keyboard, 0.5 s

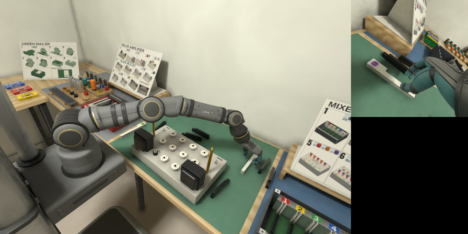R 348 555 530, 14 98 15, 73 0 -68, 22, tips 13 22 104, 18 56 106, 3 56 106. Base. Camera 610, 3 56 83, 100 -5 0

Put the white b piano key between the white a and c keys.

> a1 f13 w1 q1
